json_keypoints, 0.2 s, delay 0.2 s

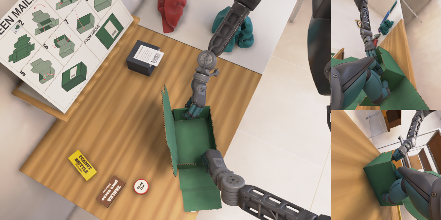R 394 45 37, 52 39 -76, -38 90 20, 17, tips 11 40 123, 20 73 124, 5 70 125, -13 71 122. L 292 249 43, 39 -5 -92, -20 97 -14, 0, tips 17 -38 103, 19 -53 107, 7 -45 63, -10 -43 56. Base. Camera 346 551 1138, 11 -41 -91, -98 -18 -4
{"right": {"points": [331.2, -1.6, 127.8, 400.7, 28.8, 33.0, 386.7, 61.9, 40.5], "thumb": [11.0, 39.9, 123.2], "index": [20.0, 72.9, 124.5], "middle": [4.6, 70.1, 124.8], "ring": [-12.8, 70.9, 121.5]}, "left": {"points": [245.1, 255.2, 153.6, 290.0, 259.1, 41.9, 293.9, 239.7, 44.6], "thumb": [17.5, -38.3, 103.1], "index": [19.3, -52.8, 106.9], "middle": [6.8, -44.6, 62.6], "ring": [-10.3, -42.8, 56.2]}, "base": [0.0, 0.0, 0.000]}

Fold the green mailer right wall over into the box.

{"right": {"points": [353.9, 17.2, 149.2, 400.5, 38.7, 40.3, 393.9, 57.4, 43.0], "thumb": [11.1, 39.7, 123.2], "index": [20.0, 66.4, 124.4], "middle": [4.6, 62.8, 124.0], "ring": [-12.8, 66.8, 121.5]}, "left": {"points": [245.0, 255.8, 147.8, 289.4, 259.8, 36.0, 293.4, 240.4, 38.6], "thumb": [19.8, -52.9, 95.3], "index": [22.5, -37.1, 96.6], "middle": [6.8, -44.7, 62.6], "ring": [-10.3, -42.0, 56.9]}, "base": [-0.2, 0.1, 0.000]}
